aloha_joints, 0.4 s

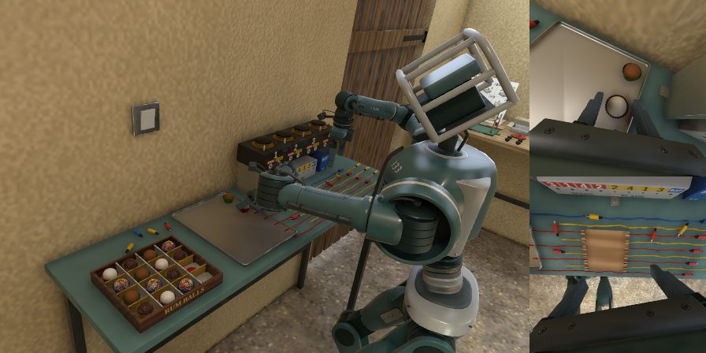R joints 95 72 -79 123 -80 103 -128, 357 -302 177, 0 -1 -100, 0 -100 1, 110. L joints 87 4 -107 81 45 -69 -87, 577 -48 37, 67 -1 -74, -1 -100 1, 50. Torso joints 379. Base. Camera 51 992 731, 36 -82 -45, -89 -45 10
[1.517, 0.066, -1.864, 1.419, 0.788, -1.201, -1.518, 0.46, 1.664, 1.263, -1.385, 2.147, -1.396, 1.793, -2.236, 1.00, 0.379, 0.000, 0.000, 0.000]

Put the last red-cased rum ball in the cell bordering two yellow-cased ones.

[1.515, 0.065, -1.865, 1.419, 0.786, -1.200, -1.517, 0.43, 1.664, 1.263, -1.385, 2.147, -1.396, 1.793, -2.237, 1.00, 0.379, 0.000, 0.000, 0.000]
